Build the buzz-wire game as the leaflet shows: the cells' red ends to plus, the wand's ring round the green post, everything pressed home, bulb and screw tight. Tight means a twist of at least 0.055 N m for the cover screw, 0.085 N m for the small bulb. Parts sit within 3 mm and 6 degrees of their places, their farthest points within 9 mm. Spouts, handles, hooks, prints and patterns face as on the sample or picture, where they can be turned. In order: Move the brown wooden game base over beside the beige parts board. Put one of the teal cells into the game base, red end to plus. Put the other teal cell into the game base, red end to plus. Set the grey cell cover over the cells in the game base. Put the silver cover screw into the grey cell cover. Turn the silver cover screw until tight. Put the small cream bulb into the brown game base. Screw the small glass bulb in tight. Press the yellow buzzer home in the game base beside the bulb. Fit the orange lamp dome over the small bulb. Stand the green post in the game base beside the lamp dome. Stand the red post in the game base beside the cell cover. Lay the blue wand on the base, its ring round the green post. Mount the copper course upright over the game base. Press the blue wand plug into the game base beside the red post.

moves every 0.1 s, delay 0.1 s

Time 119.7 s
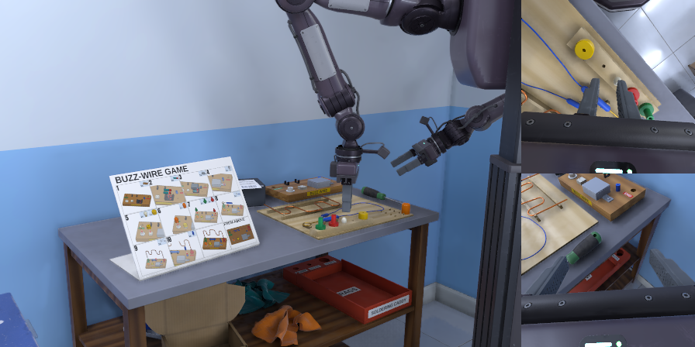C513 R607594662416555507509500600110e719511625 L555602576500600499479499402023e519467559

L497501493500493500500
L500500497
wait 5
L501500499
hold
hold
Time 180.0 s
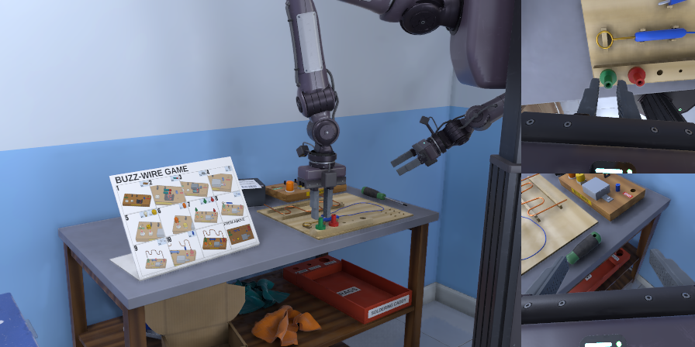C513 R607593662416555507509500600110e719511625 L537603563500600500592500540023e521459555

L501510499e496511516
L501505499e498507510
L501502499
hold
hold
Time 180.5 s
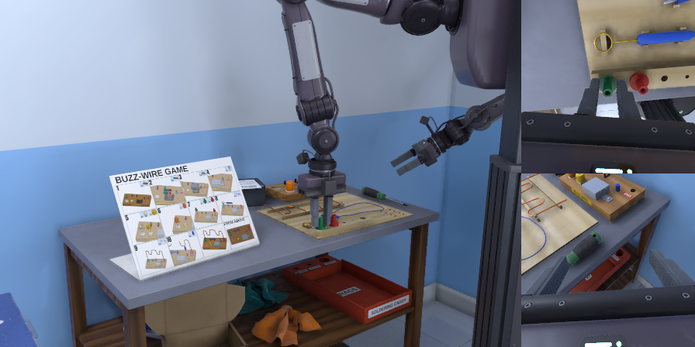C513 R607593662416554507509500600110e719511625 L537607563500600500592500540023e519464562

L501499499500500500483
hold
hold
hold
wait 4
L500496499
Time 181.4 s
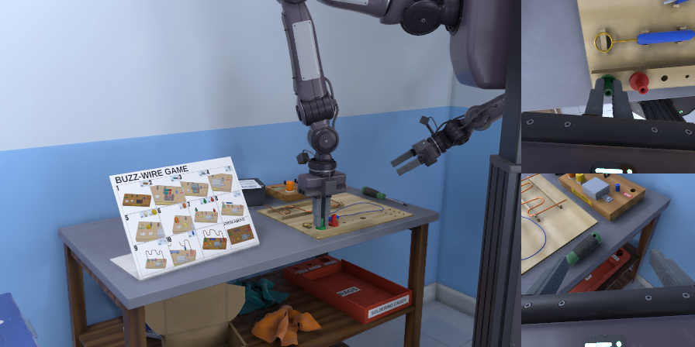C513 R607593662416555507509500600110e719511625 L537607563500600500592500540011e519464562

L500493499
L501489499
L501486502
L497483513500499500500
L493480526500498500500
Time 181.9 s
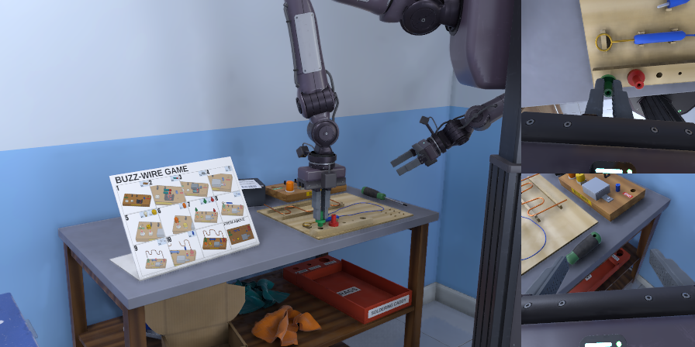C513 R607593662416554507509500600110e719511625 L537602564500600500592500540011e520459560

L488478541500497500500
L486478550500497500500
L485481554500497500500
L484486555500497500500
L484490556500497500500
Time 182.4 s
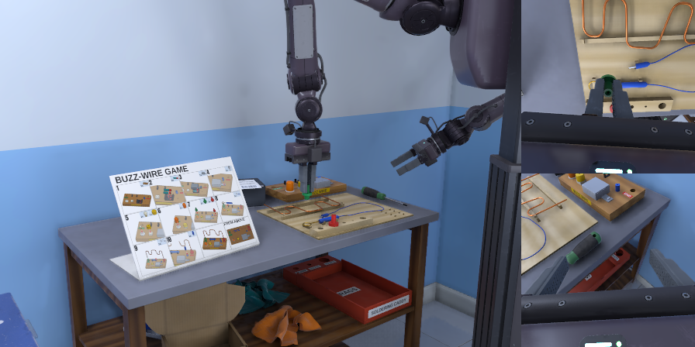C513 R607593662416555507509500600110e719511625 L530591590500600500589499545011e522453556

L484493557500497500500
L485497557500497500500
L485500557500497501500
L484504556500497501500
L484507556500497500500
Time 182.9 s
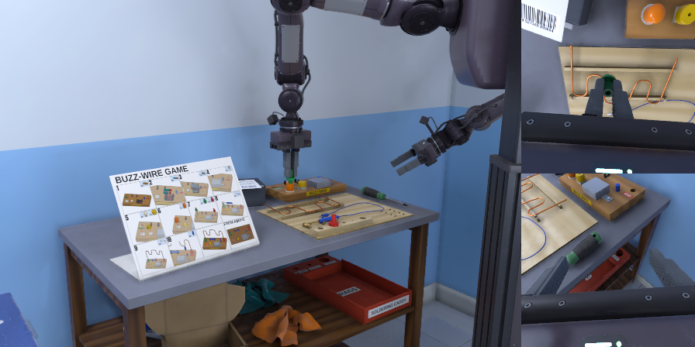C513 R607593662417555507509500600110e719511625 L520589622500600500586500550011e518466566

L485511555500497500500
L485514554500497501500
L487517548501497501500
L489517539501497501500e514529539
L492514527
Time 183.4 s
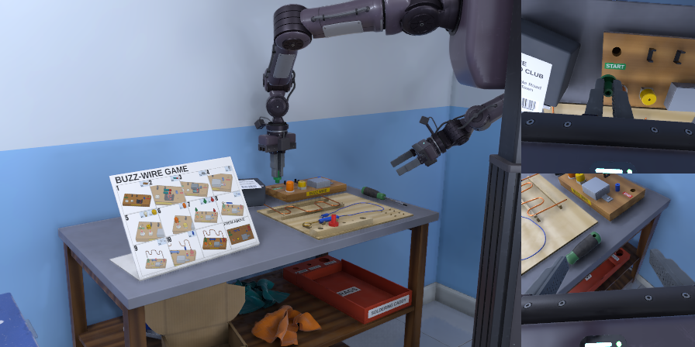C513 R607594662417555507509500600110e720511625 L512597651501600500583499555011e520486586

L495509517
L497505507
hold
hold
hold
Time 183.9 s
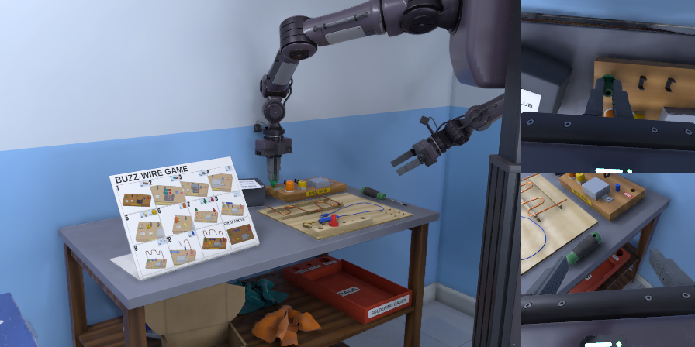C513 R607593662416555507509500600110e719511625 L510601658500600500583500556011e525492595

L501500499
L501502499
L501505498
L501508498
L501509499
L501511498
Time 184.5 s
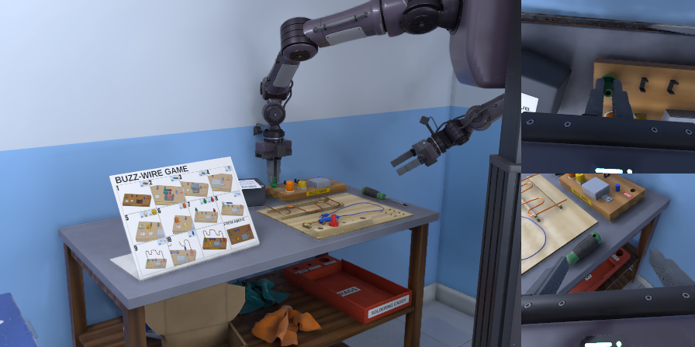C513 R607593662416554507509500600110e719511625 L510603658500600500583500556011e525494596

L501513498
L501514499
hold
hold
hold
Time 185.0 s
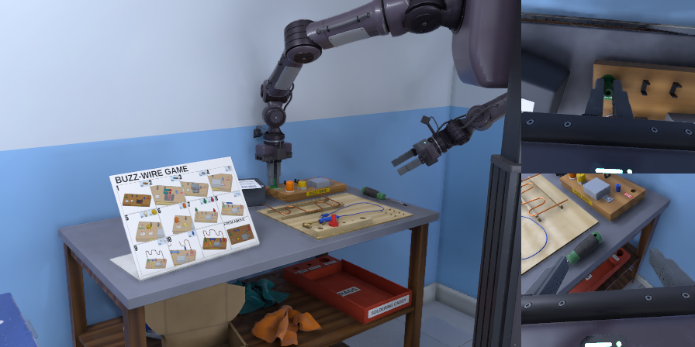C513 R608593661416554507509500600110e719511625 L510605658500600500583500556011e526496598

hold
L501508498
L501503498500500500500
L501501499
L501499499500500500511
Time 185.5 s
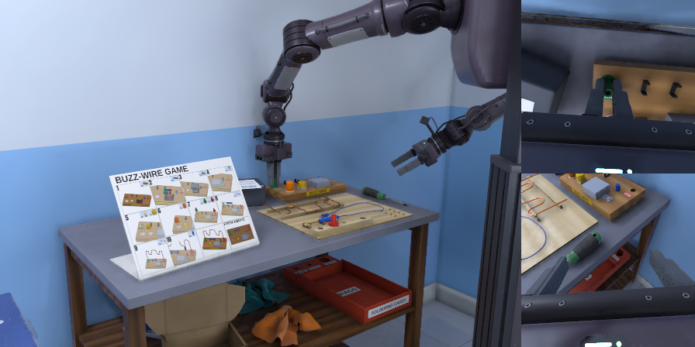C513 R607594662416554507509500600110e719511625 L510605658500600500583500556011e526495597

hold
hold
hold
hold
hold
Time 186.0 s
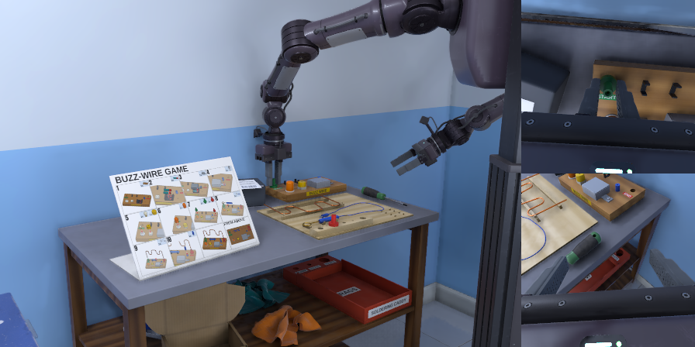C513 R607593662416555507509500600110e719511625 L510605658500600500583500556022e526495597

hold
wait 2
L501488499
L502477496
L508472480
L516473461
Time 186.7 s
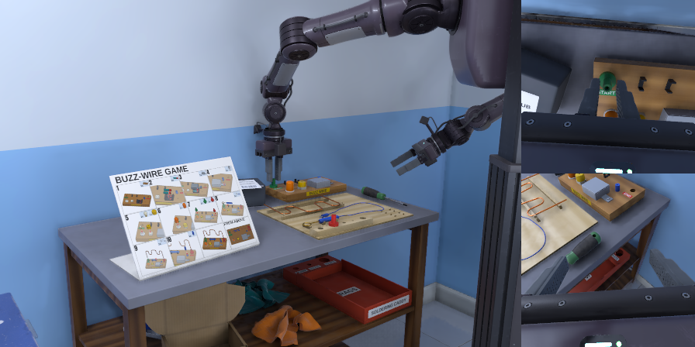C513 R607593662416555507509500600110e719511625 L510601657500600500583500556022e524492595

L520475449
L523478443
L525483440
L526488440e500468463
L526493439
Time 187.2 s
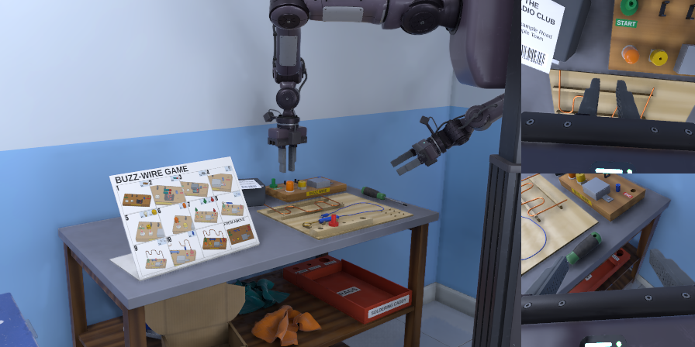C513 R607593662416554507509500600110e719511625 L521588631499600500583500556022e518472572

L526497439
L525502438
L525506440
L525510441500501499500
L524514442
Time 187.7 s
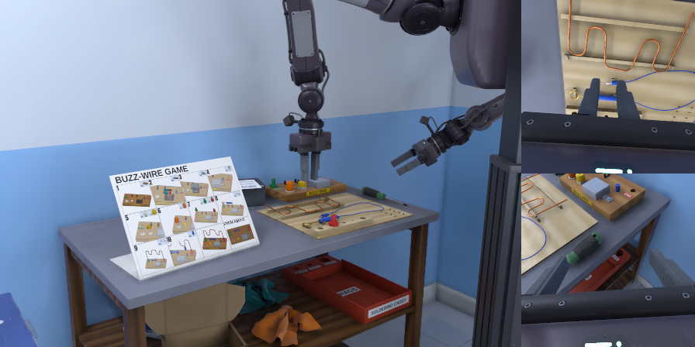C513 R607593662416554507509500600110e719511625 L535588598500600500583500556022e521456557

L522518447
L519519454e497510506
L514517467
L508512479
L504506489
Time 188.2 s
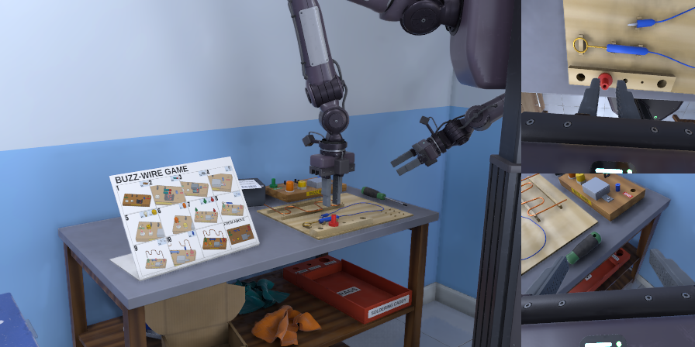C513 R607593662416555507509500600110e719511625 L545597572500600500583500556022e521456558

hold
hold
hold
hold
L501507500
L501513500500500501500
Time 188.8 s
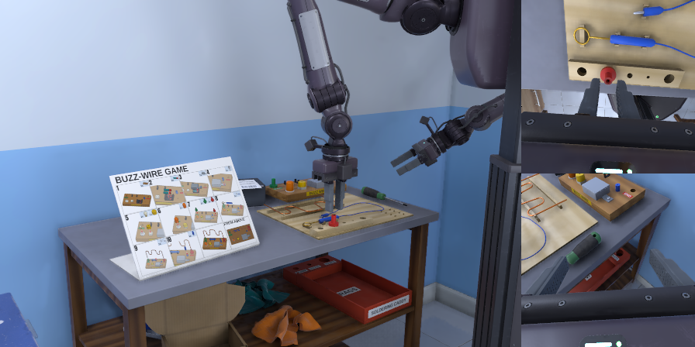C513 R607593662416555507509500600110e719511625 L546599569501600500583499556022e520458559

L500515500
L500514499
L501510499
L501506499
hold
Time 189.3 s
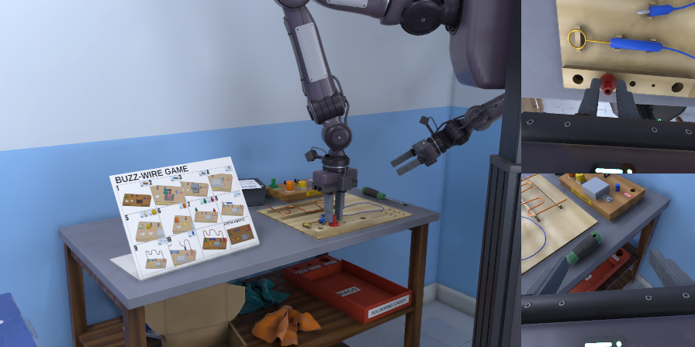C513 R607593662417555507509500600110e719511625 L546606569500600500583500556022e518466564

hold
L501499499500500500485
hold
hold
hold
hold
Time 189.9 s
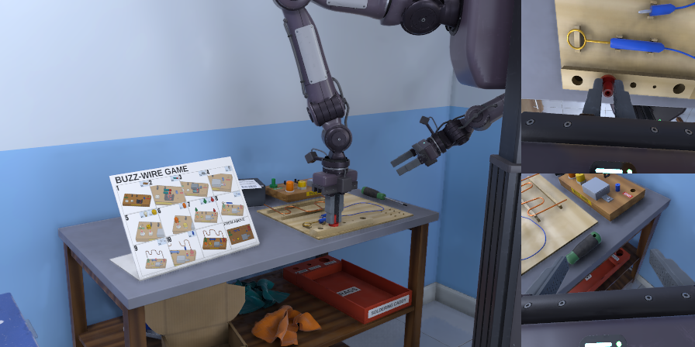C513 R607593662416555507509500600110e719511625 L546607569500600500583500556011e518466565

hold
L501499499500500500496
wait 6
L500497499
L500493499
L501489499
L501486502
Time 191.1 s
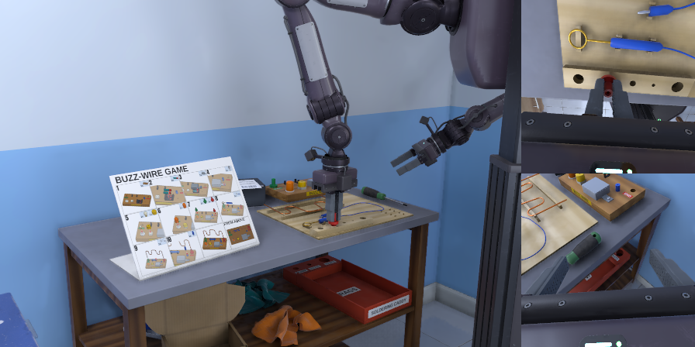C513 R607593662416555507509500600110e719511625 L546605569500600500583500556011e518465564

L502485516
L502486532
L503487547
L503487556
L503488560
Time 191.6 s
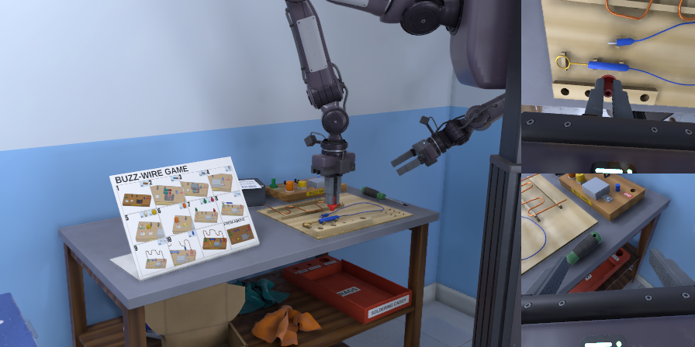C513 R607593662416555507509500600110e719511625 L547598586500600500583500556011e519461561

L503490561
L503492560
L503493560
L503495560
L503496560
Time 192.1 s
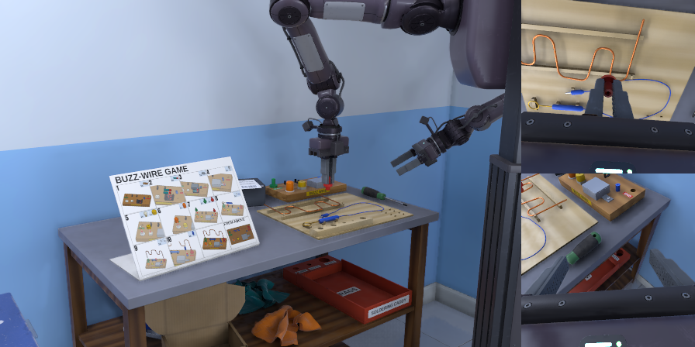C513 R607593662417555507509500600110e719511625 L548593620500600500583500556011e518473571

L504497561
L504499561e511526543
L503500560
L503501561
L503504560
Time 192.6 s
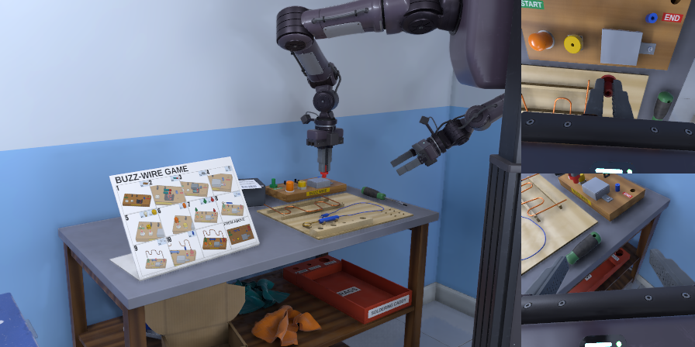C513 R607593662417555507509500600110e719511625 L550593654500600499583500556011e522487592

L503506559
L503509553
L502512544501499501500e534512540
L501513529
L500512515
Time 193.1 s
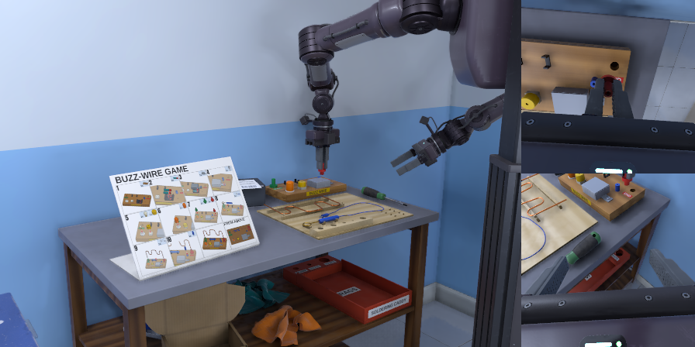C513 R607593662417555507509500600110e719511625 L551598683500600499583500556011e538497616

L499507505
L499501500
L500499498
hold
hold
L501501498
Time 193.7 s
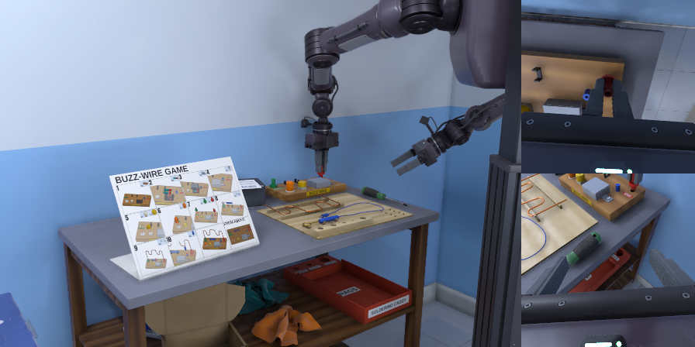C513 R607593662416555507509500600110e719511625 L551601686500600500583500556011e542499619

L501503498
L501505498
L501507498
L501509498
L501512498
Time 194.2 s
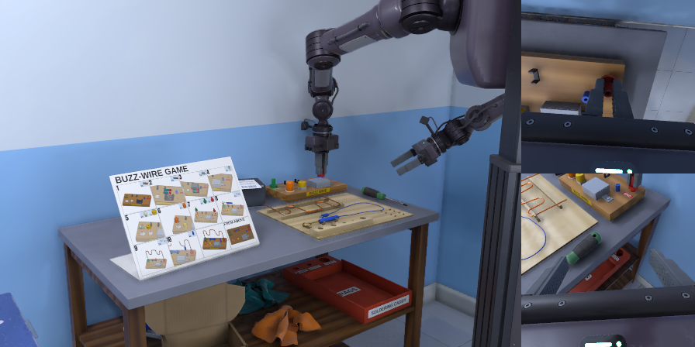C513 R607593662416554507509500600110e719511625 L551603685500600500583500556011e543500620

L501514498
L501513498
L501514498
hold
hold
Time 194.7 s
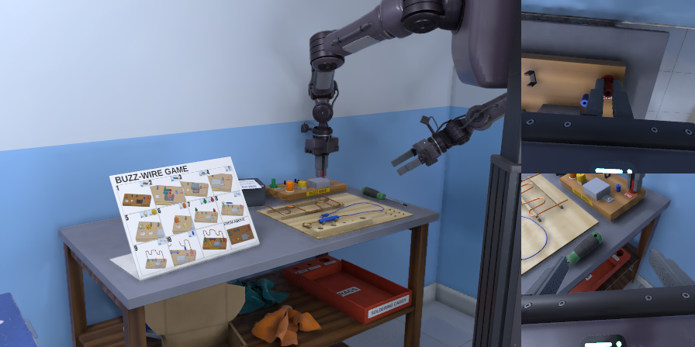C513 R608593661416554507509500600110e719511625 L551605685500600500582500557011e545501621

L501508498
L501503498
L501501498
L501500498500500500511
L501499499
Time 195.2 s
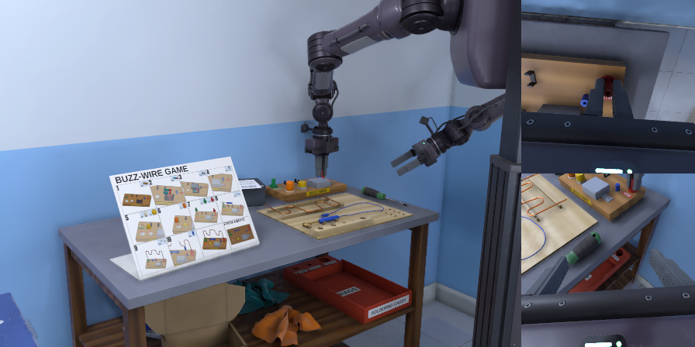C513 R607594662417555507509500600110e719511625 L551605685500600500583500557011e544501620

hold
hold
hold
L501499498
hold
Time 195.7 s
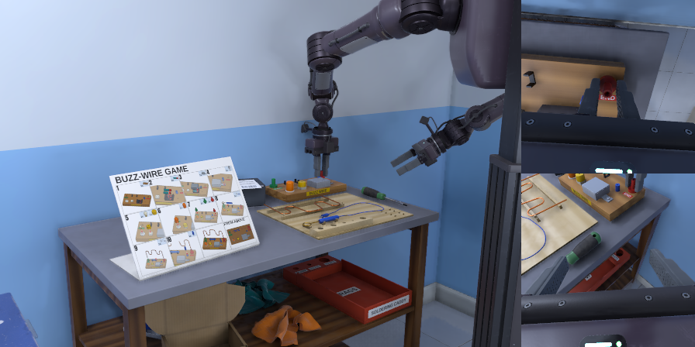C513 R607593662416555507509500600110e719511625 L551605686500600500583500557022e544501620

hold
hold
L501488498
L500477496500502500503
L500473482500510500500
L499475464500518500500
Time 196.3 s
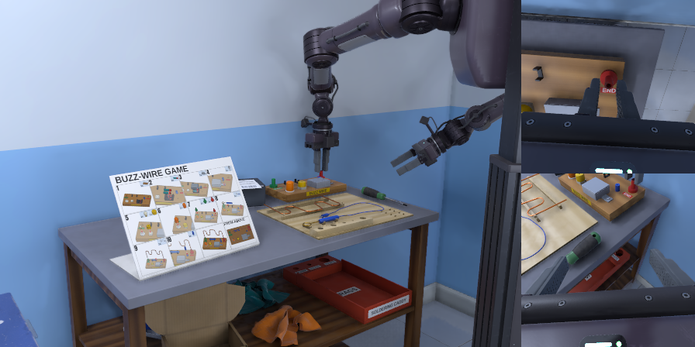C513 R607593662416554507509500600110e719511625 L551599684500600500584500554022e541499618

L497482450500523500500
L497489442499525500500
L498495439499526500500
L498498439500526499500
L498500439500526499500
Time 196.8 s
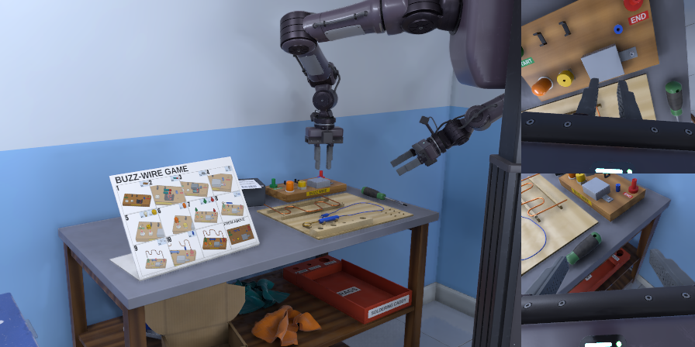C513 R607593662416554507509500600110e719511625 L549593655500600500599500511025e525489598

L497502439499526500500
L497504439499526500500
L497505439500526500500
L498507440500527500500
L498509440500527500500e498481471
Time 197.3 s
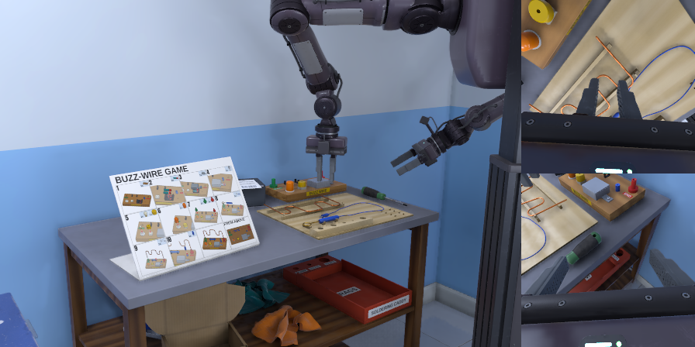C513 R607593662416555507509500600110e719511625 L547595622500600500593500462025e518477576

L497511440500526499500
L497513443500525499500
L497515447500524500500
L498514456500521500500
L499512468500515500500
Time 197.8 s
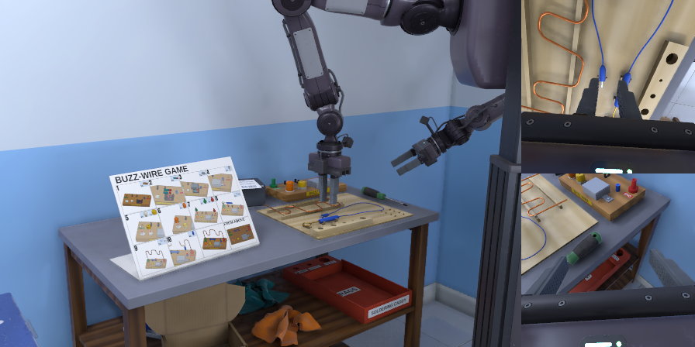C513 R607593662416555507509500600110e719511625 L545602592500600500565500424025e518467564

L499509480500510500500
L500504490
hold
hold
hold
L501505500
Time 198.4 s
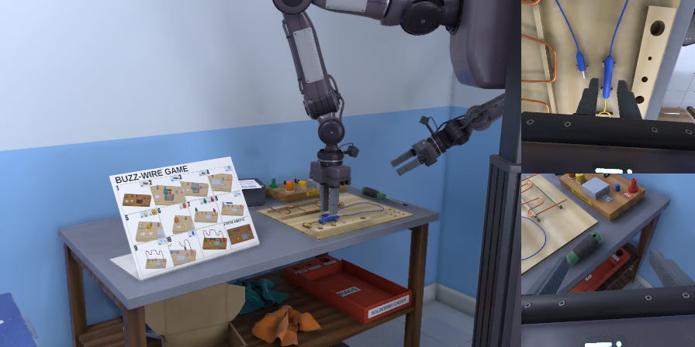C513 R607593662416555507509500600110e719511625 L545605584500600500555500417025e518467565

L500510500501501500500
L500511499
L501509499
L501507499
L501504499
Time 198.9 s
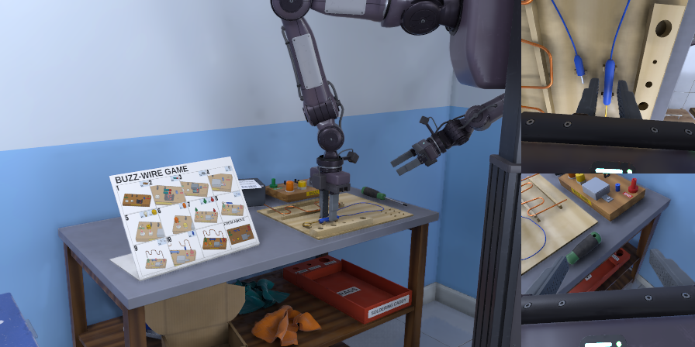C513 R607593662417555507509500600110e719511625 L545610584500600500554500416025e518471568

hold
hold
L500499499500500500485
hold
hold
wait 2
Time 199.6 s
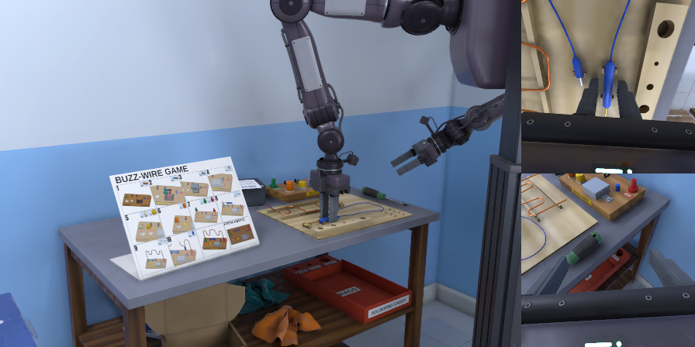C513 R607593662416555507509500600110e719511625 L545611584500600500554500416025e518472569

hold
hold
hold
L501494499
L501486499
L502476503
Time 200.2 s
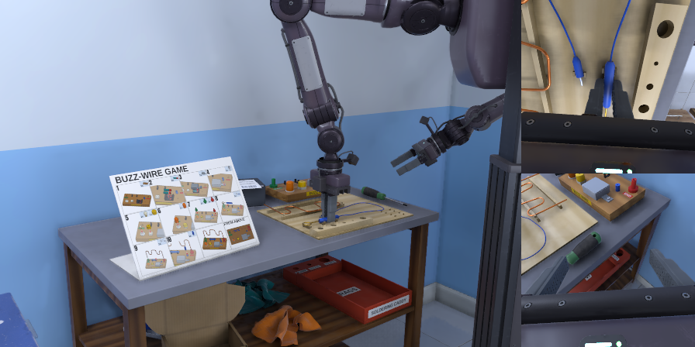C513 R607593662417555507509500600110e719511625 L545610584500600500554500416011e518471568

L503468508e504480480
L507466517e504484481
L510468527500499500500e503494489
L511474534
L511478538
